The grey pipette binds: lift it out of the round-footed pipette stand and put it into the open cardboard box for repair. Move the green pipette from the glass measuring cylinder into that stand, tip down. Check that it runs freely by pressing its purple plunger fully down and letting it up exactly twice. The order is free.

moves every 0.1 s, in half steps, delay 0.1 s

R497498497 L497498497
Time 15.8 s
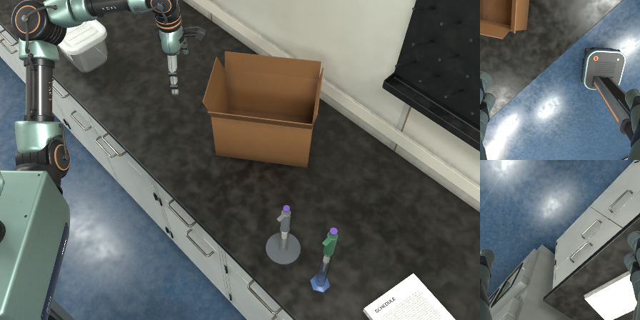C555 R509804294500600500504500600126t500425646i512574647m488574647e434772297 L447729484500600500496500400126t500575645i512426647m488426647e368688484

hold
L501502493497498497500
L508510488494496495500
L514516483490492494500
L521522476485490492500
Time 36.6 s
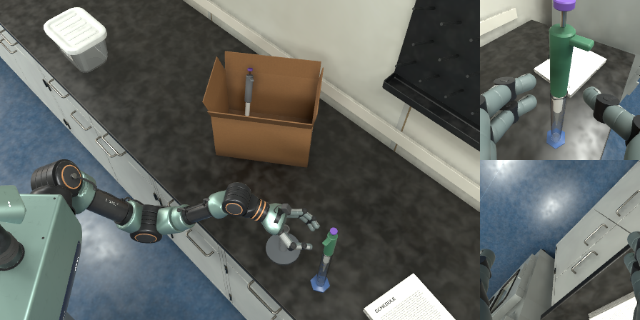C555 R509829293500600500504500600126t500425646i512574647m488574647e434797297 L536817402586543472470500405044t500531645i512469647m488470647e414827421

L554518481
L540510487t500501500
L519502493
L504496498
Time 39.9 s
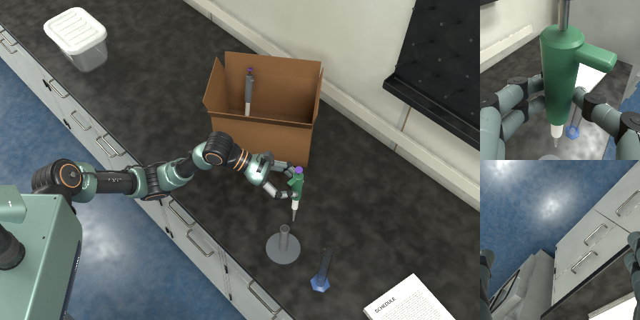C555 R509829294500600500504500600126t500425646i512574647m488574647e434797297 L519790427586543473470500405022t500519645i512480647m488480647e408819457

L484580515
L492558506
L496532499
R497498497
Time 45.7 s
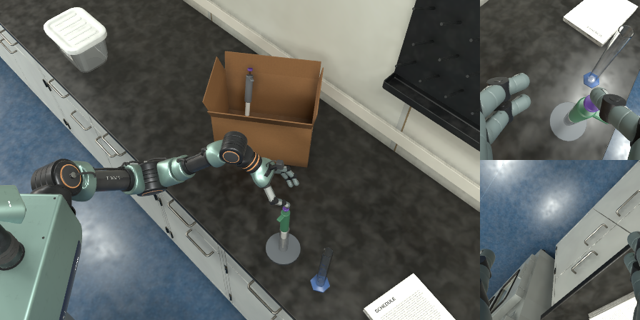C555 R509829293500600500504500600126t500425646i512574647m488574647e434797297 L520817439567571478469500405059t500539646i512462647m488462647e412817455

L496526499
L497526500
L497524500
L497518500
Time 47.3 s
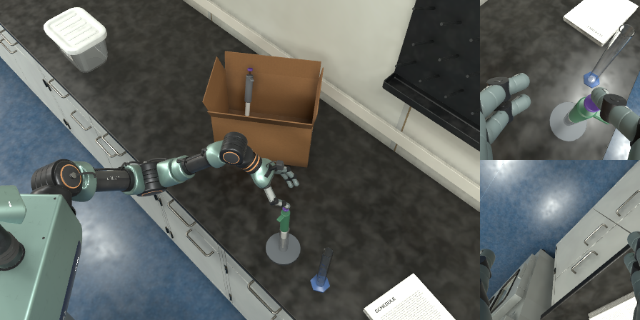C555 R509829294500600500504500600126t500425646i512574647m488574647e434797297 L520818439567571478470500405060t500540646i512462647m488462647e412817455

L497526497
L497526497
L497524500
hold
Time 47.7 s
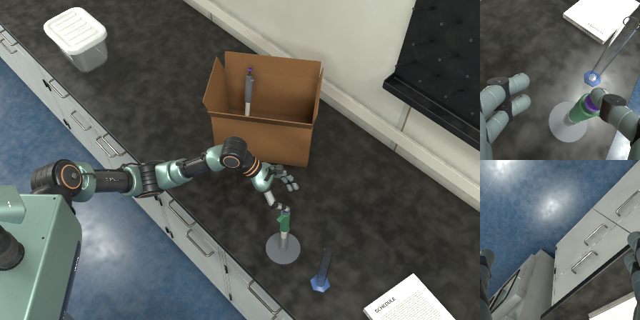C555 R509829293500600500504500600126t500425646i512574647m488574647e434797297 L520822439568570478470499405059t500539646i512462647m488462647e410819454

hold
L499512502
hold
L499508502
L499494502
L499474502t500501500
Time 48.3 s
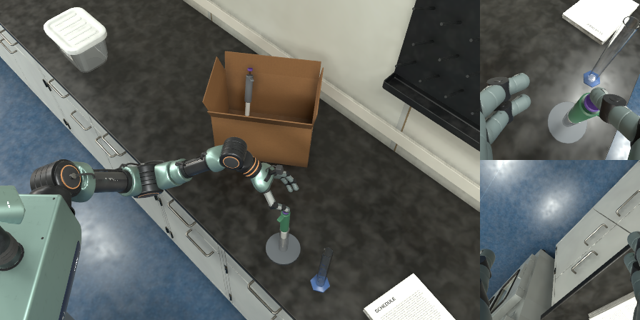C555 R509829293500600500504500600126t500425646i512574647m488574647e434797297 L520822439567570477470499405059t500539645i512462647m488462647e411818455

L496458502
L490450502
L471438506
L451426513
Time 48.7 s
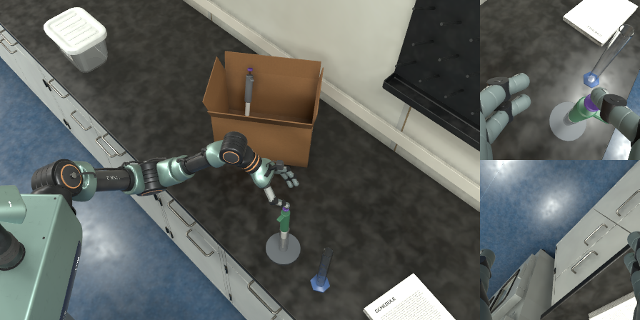C555 R510829294500600500504500600126t500425646i512574647m488574647e434797297 L519814439567571478470499405060t500540645i512462647m488462647e413815457

L435428520
L428434522
L435446520500500500500
L448460513
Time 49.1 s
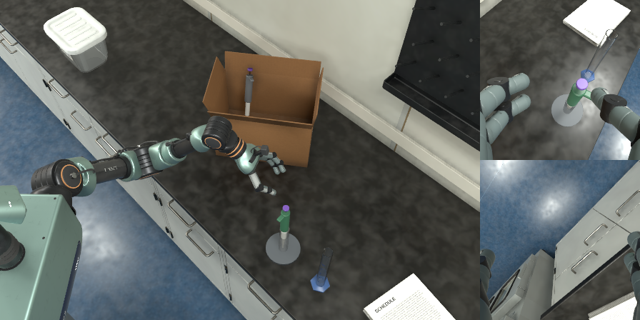C555 R509829294500600500504500600126t500425646i512574647m488574647e434797297 L506799444567571479470500405060t500540645i512462647m488462647e405807473

L472480505
L490492499
hold
L498498499
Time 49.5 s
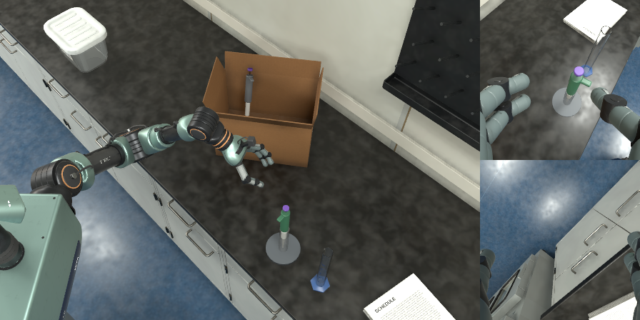C555 R509829294500600500504500600126t500425646i512574647m488574647e434797297 L501796445567571479470500405060t500540645i512462647m488462647e402803477

hold
hold
hold
hold
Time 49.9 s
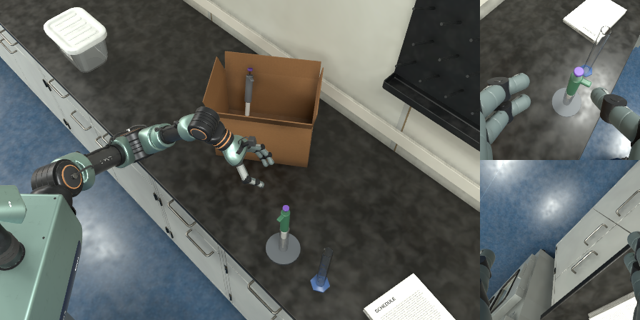C555 R509829294500600500504500600126t500425646i512574647m488574647e434797297 L501796445567571479470500405060t500540645i512462647m488462647e402803477

hold
hold
hold
hold
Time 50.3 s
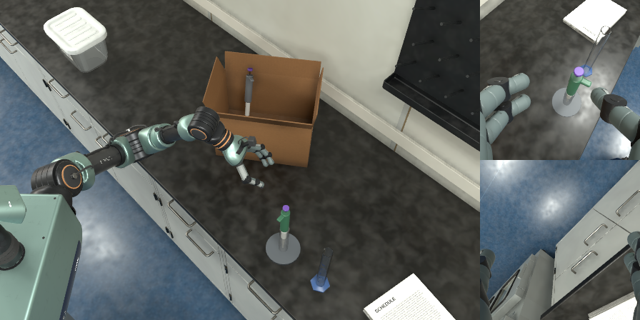C555 R509829294500600500504500600126t500425646i512574647m488574647e434797297 L501796445567571479470500405060t500540645i512462647m488462647e402803477

hold
hold
hold
hold
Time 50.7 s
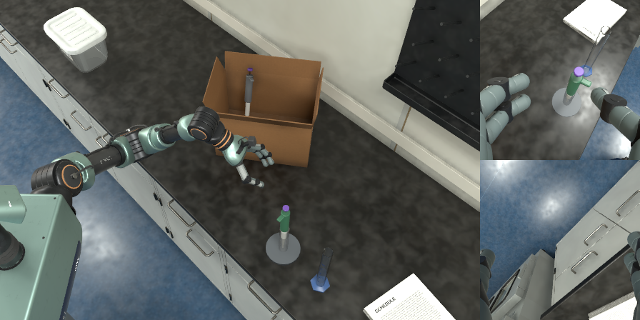C555 R509829294500600500504500600126t500425646i512574647m488574647e434797297 L501796445567571479470500405060t500540645i512462647m488462647e402803477

done
